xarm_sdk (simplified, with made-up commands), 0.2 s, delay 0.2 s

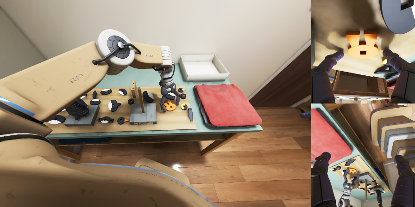R 322 -319 1040, 5 26 -96, -98 18 0, 126, tips 0 -74 146, 0 74 147. L 468 63 807, -24 -31 -92, 80 -60 -1, 79, tips 0 48 146, 0 -48 147. Base. Head 20 52. Camera 98 24 1297, 58 21 -79, 34 -94 0
right.set_servo_cartesian([322.1, -318.9, 1040.4, -180.0, 15.3, -100.1])
right.set_gripper_position(850)
right.move_thumb(0.0, -74.4, 146.1)
right.move_index(0.0, 73.6, 146.7)
left.set_servo_cartesian([467.6, 62.7, 807.2, -179.6, 23.0, 53.0])
left.set_gripper_position(535)
left.move_thumb(0.0, 48.3, 146.1)
left.move_index(0.0, -47.7, 146.7)
base.move(0.0, 0.0, 0.0)
head.move(20.1, 52.0)

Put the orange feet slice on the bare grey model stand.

right.set_servo_cartesian([322.1, -318.9, 1040.3, -180.0, 15.3, -100.1])
left.set_servo_cartesian([467.8, 62.5, 803.0, -179.6, 22.9, 53.0])
left.set_gripper_position(539)
left.move_thumb(0.0, 48.5, 146.1)
left.move_index(0.0, -48.1, 146.7)
base.move(0.1, 0.0, 0.0)
head.move(19.9, 52.0)
